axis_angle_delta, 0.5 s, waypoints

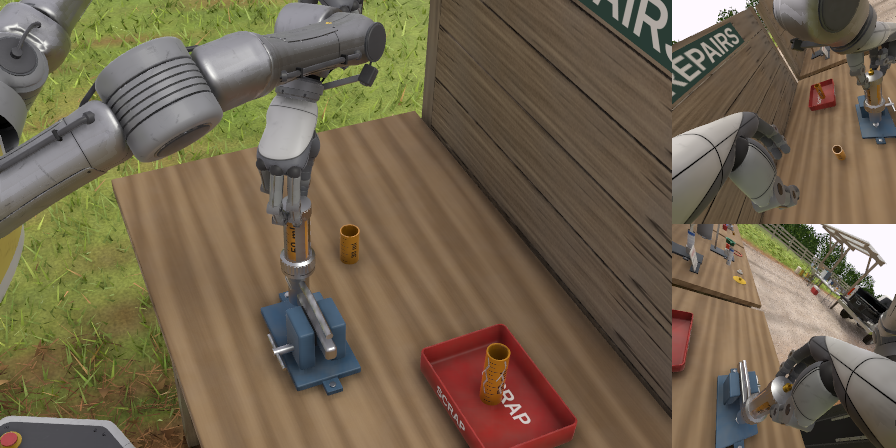R 531 83 236, 0 0 -100, -26 -96 1, 34, tips 14 26 134, 27 75 135, 7 76 135, -11 47 60. L 560 371 311, 0 0 -100, -87 50 0, 48, tips 13 -19 134, 25 -83 136, 7 -83 135, -11 -43 71. Base. Camera 639 -883 1036, -4 76 -65, 100 6 0

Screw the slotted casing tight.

right position: -0.1 0.0 0.2; rotation: 0.01 0.01 1.00 25.1; gripper: 3.9; thumb: 0.0 -0.3 0.0; index: 0.0 0.3 0.0; middle: 0.0 0.3 0.0; ring: 0.0 0.0 0.0
left position: 0.0 0.0 0.0; gripper: 4.8; thumb: 0.0 0.0 0.0; index: 0.0 0.1 0.0; ring: 0.0 0.0 0.0
base: 0.0 0.0 0.0
